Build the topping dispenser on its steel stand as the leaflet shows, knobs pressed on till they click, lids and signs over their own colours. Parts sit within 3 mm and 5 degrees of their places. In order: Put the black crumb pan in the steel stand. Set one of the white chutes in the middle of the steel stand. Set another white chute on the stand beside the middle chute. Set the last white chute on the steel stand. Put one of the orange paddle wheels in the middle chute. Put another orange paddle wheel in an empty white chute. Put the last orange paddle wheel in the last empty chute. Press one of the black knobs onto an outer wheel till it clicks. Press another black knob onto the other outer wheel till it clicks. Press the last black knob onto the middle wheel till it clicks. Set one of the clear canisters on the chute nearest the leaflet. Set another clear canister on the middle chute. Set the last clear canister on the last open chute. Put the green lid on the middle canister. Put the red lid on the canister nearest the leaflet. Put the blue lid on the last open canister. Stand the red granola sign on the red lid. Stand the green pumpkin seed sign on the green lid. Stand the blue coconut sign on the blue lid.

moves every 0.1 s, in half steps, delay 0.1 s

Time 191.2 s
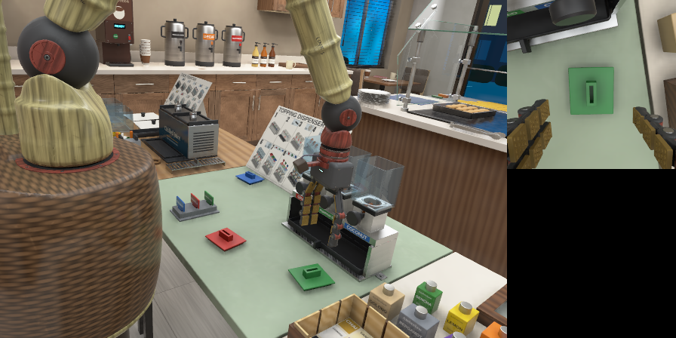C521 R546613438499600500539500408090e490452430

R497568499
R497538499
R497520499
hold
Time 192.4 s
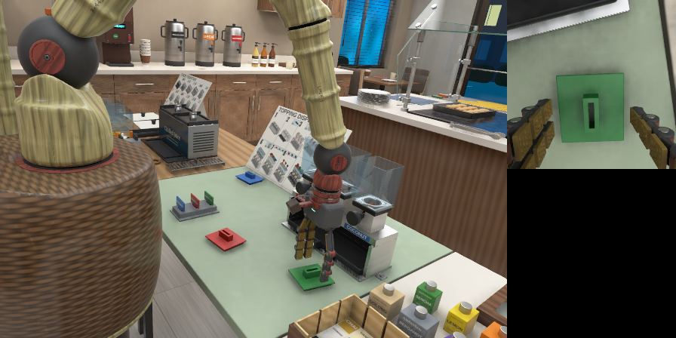C521 R546634438499600500538500407085e501469432

R496506501500500500460
R497496499500500500468
hold
hold
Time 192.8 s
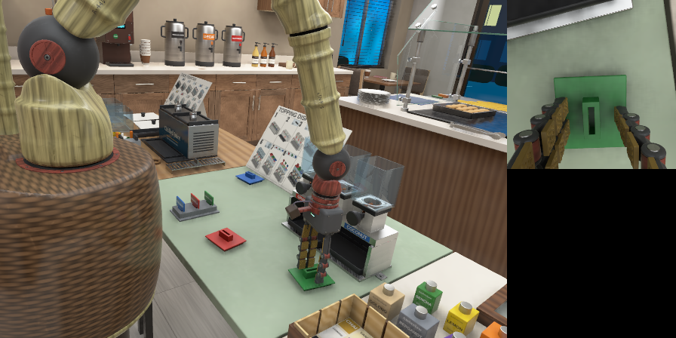C521 R546637438499600500538500407049e502472432

hold
hold
hold
R497496499500500500473
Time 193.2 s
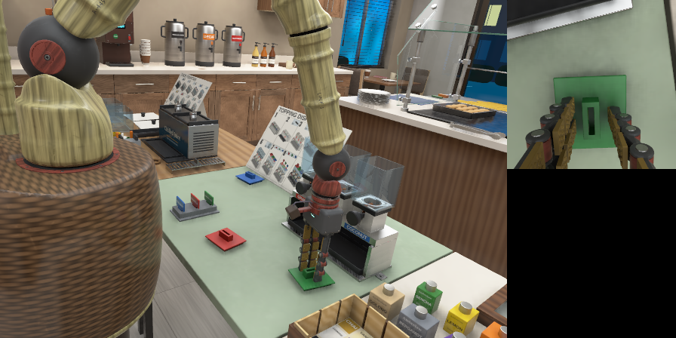C521 R546637438499600500538500407037e502472432

hold
hold
hold
hold
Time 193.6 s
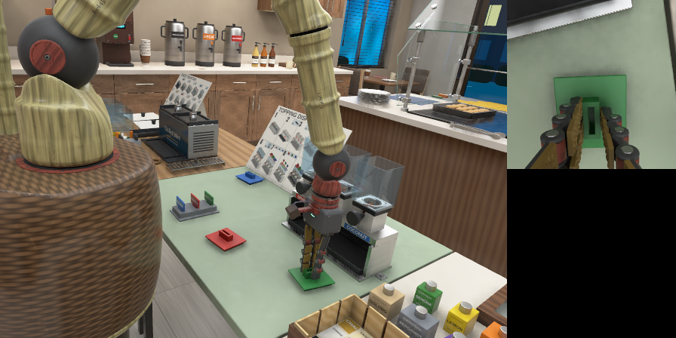C521 R546637438499600500538500407018e502472432

hold
hold
hold
R497482502499504498500
R496454505499510498500
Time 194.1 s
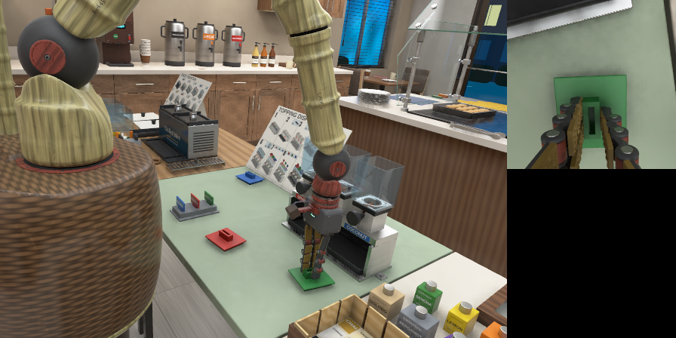C521 R546637438499600500538500407017e502472432

R496420515499524498500
R494392523498544501500
R493374532498558501500
R493366536497564502500
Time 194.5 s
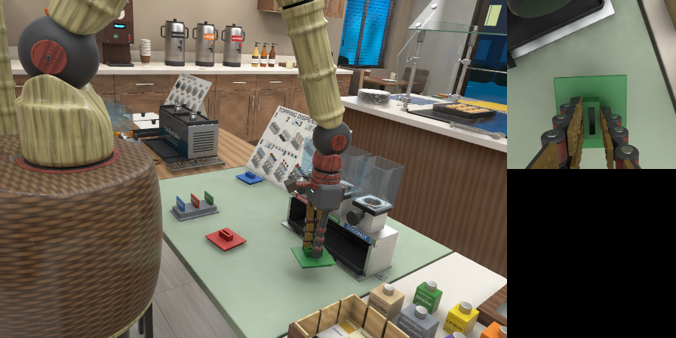C521 R545624441500600499521499402017e496461433

R493366539496568501500
R496368539496568501500
R499368542497568499500
R505370545497568499500
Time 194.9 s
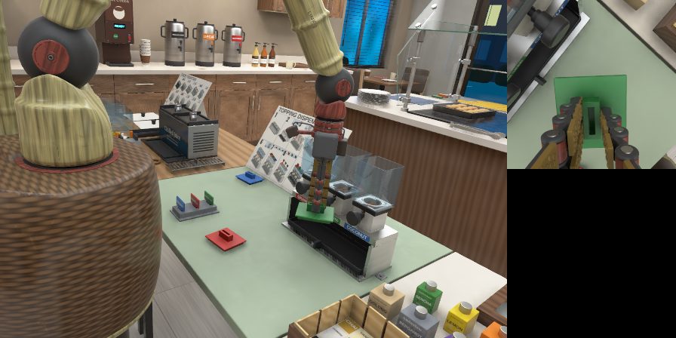C521 R544594449500600496470497405017e482444436

R516372552497566499500
R528378558497564499500
R545392566497558499500
R564410572497550499500
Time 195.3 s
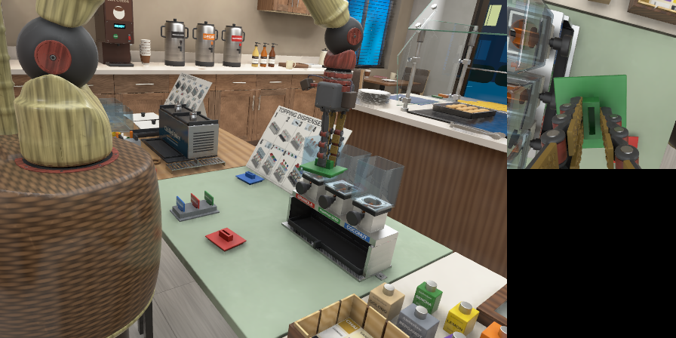C521 R549569460499600495431496428017e472433438

R577438573497536499500
R580466567500522500500
R563490549
R539502529
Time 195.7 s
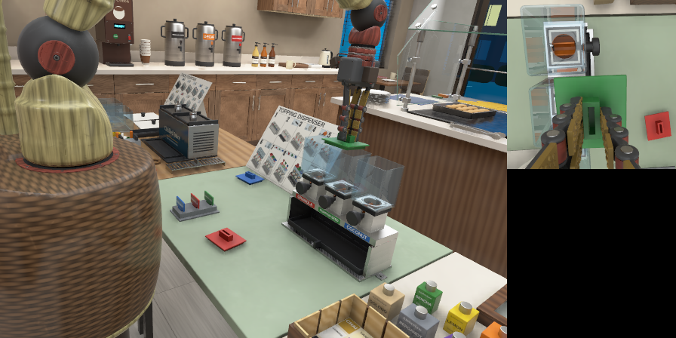C521 R564559474498600493417494445017e478437445

R515504511
R502500503501500497500
hold
hold
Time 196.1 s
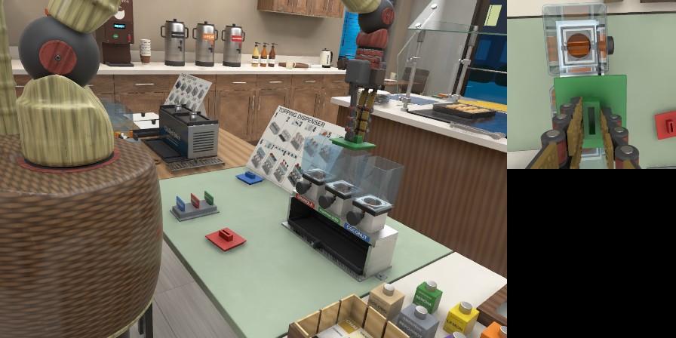C521 R568560476498600494416495445017e481441447

hold
hold
hold
R497498502
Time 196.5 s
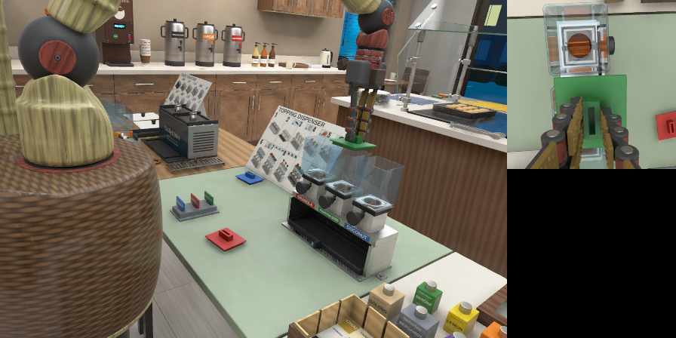C521 R568560477498600494416495445017e482441447

R497500507
R498502511
R498504511500502500500
R500504510
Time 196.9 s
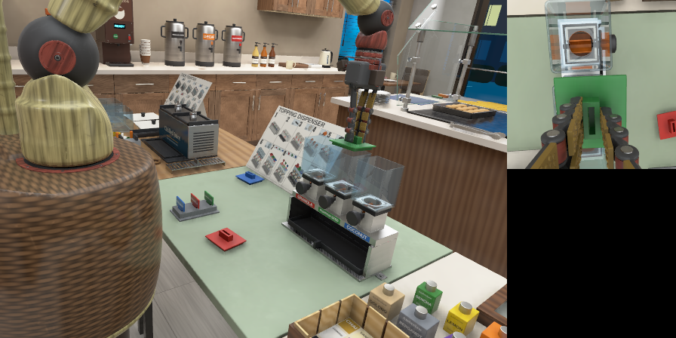C521 R569561478498600494416495445017e482442448

R498504508
R498502508503500501500
R497504509
R498504508
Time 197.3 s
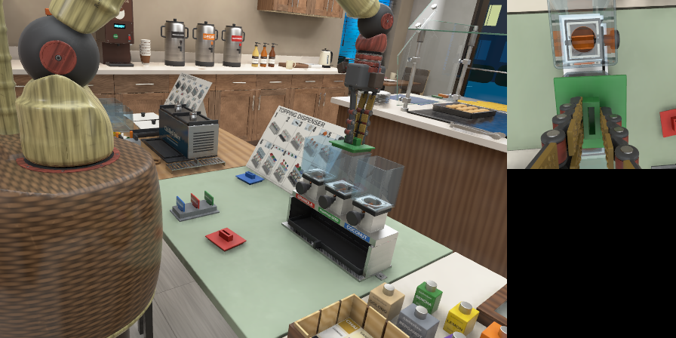C521 R569563480498600495416495446017e483443448

R498504508
R498502508
R497502507
R497502502502500499500
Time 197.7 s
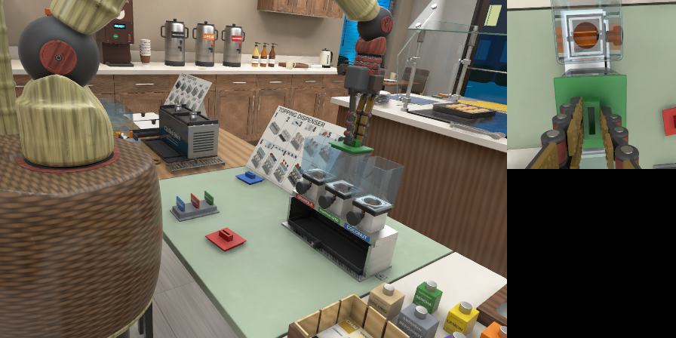C521 R569564482498600495416495446017e484444449

R496502498503500498500
R497502495506500498500
R497502495508500497500
R497504495508500497500
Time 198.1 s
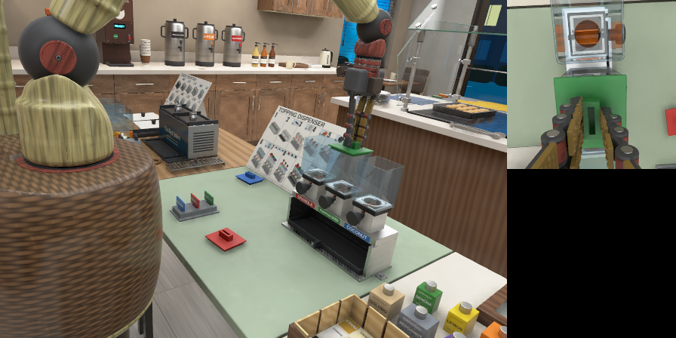C521 R569566481499600497416497446017e484444449

R495504496
R496500498
R496500498500500500500
hold
R497496499
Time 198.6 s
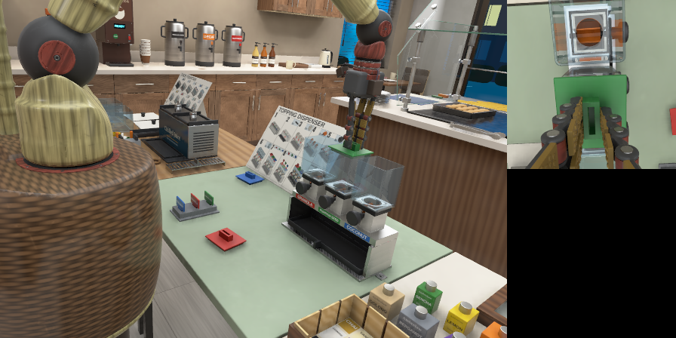C521 R569566481500600501416500446017e484443447

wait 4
R496496501500500500510
R496496501500500500507
hold
R497496499
hold
